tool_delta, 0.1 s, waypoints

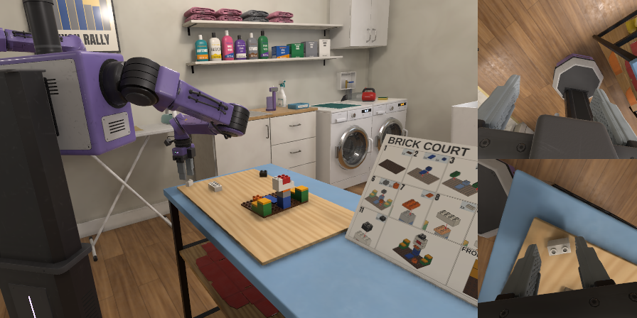R -241 385 1194, 0 100 0, 40 0 92, 46. L -668 57 1324, 0 100 0, 97 0 -24, 94. Camera 444, -2 27 96, 100 6 0

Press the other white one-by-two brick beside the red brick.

R500500500500500500500 L500500500500500500500
